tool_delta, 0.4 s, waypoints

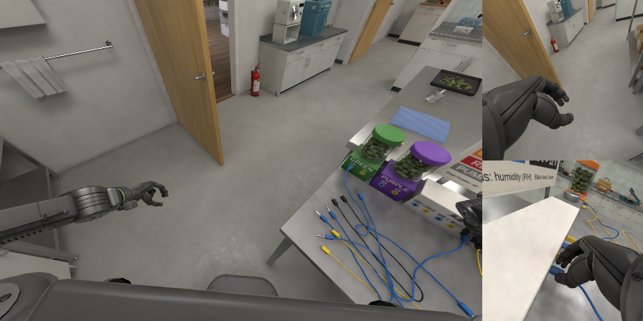R 789 593 155, 27 93 24, 65 0 -76, 14, tips 8 26 104, 19 52 105, 5 53 105, -9 36 47, -18 35 42. L -277 519 257, 38 93 -3, -5 -1 -100, 21, tips 12 -22 104, 20 -56 105, 6 -56 105, -8 -34 55, -18 -33 50. Base. Head 4 50. Camera 652, 0 77 64, 100 0 0

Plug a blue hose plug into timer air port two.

R450471406510500475506t503496500i501504500m500502500r500499503l501498505 L628454551500500502501t500500500i501502500r500499498l500500499 B500500500
